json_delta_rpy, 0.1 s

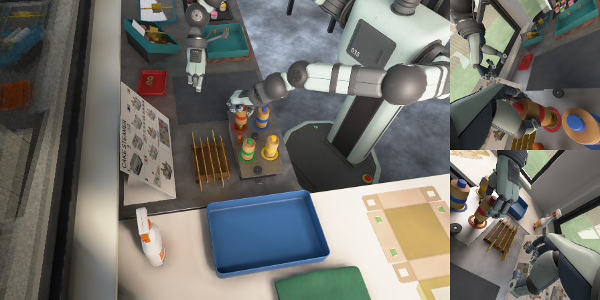R 604 -223 200, -1 -1 -100, 59 80 -1, 23, tips 14 14 90, 14 64 92, 6 37 62, -8 33 55. L 533 -88 160, -2 -1 -100, -47 88 0, 28, tips 13 -18 104, 21 -59 105, 5 -58 105, -9 -36 47. Base. Camera 968 436 929, -33 -46 -82, -84 54 4

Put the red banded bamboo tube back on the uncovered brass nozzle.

{"left": {"position": {"x": 1.7, "y": 0.3, "z": -0.8}, "grip": 0.16}}
